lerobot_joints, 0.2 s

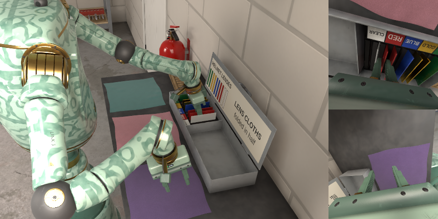R joints -8 63 0 129 85 -103 -23, 352 -382 123, 26 -1 -97, -96 1 -26, 50. L joints 54 0 -57 61 61 -100 79, 559 20 52, 25 0 -97, 0 100 0, 12. Torso joints 415. Base. Camera 160 -998 861, 19 78 -59, 97 -24 0
{"right_j1.pos": -7.6, "right_j2.pos": 62.8, "right_j3.pos": 0.3, "right_j4.pos": 128.9, "right_j5.pos": 84.7, "right_j6.pos": -102.9, "right_j7.pos": -23.1, "right_grip.pos": 45, "left_j1.pos": 54.5, "left_j2.pos": 0.2, "left_j3.pos": -57.1, "left_j4.pos": 60.8, "left_j5.pos": 60.7, "left_j6.pos": -100.2, "left_j7.pos": 78.5, "left_grip.pos": 11, "t1.pos": 415.4, "forward.pos": 0.0, "left.pos": 0.0, "turn_left.pos": 0.0}

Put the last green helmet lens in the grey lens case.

{"right_j1.pos": -7.6, "right_j2.pos": 62.7, "right_j3.pos": 0.3, "right_j4.pos": 128.9, "right_j5.pos": 84.7, "right_j6.pos": -102.9, "right_j7.pos": -23.1, "right_grip.pos": 45, "left_j1.pos": 55.1, "left_j2.pos": 0.4, "left_j3.pos": -56.0, "left_j4.pos": 62.8, "left_j5.pos": 62.3, "left_j6.pos": -103.7, "left_j7.pos": 80.2, "left_grip.pos": 11, "t1.pos": 415.4, "forward.pos": 0.0, "left.pos": 0.0, "turn_left.pos": 0.0}
